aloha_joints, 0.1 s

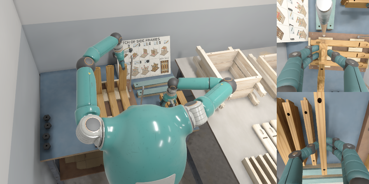R joints 55 75 -68 126 71 -74 -26, 332 -273 98, 1 1 -100, -1 100 1, 13, tips 0 -16 145, 12 14 146, -12 14 146. L joints 110 24 -97 50 122 -72 43, 582 -23 281, 3 -20 -98, -100 0 -3, 18, tips 0 19 145, 12 -17 146, -12 -16 147. Torso joints 484. Base. Camera -523 226 1360, 62 -21 -76, -25 -97 7
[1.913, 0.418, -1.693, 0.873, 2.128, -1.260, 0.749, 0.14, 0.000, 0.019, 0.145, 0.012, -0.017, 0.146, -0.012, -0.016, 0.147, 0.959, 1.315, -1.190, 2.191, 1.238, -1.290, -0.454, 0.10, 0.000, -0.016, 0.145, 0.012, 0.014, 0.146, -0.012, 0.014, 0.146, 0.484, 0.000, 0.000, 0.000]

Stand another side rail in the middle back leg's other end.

[1.918, 0.419, -1.690, 0.870, 2.128, -1.266, 0.748, 0.22, 0.000, 0.025, 0.145, 0.012, -0.023, 0.146, -0.012, -0.023, 0.147, 0.980, 1.344, -1.128, 2.140, 1.388, -1.250, -0.490, 0.00, 0.000, 0.006, 0.135, 0.012, -0.003, 0.139, -0.012, -0.003, 0.139, 0.484, 0.000, 0.000, 0.000]
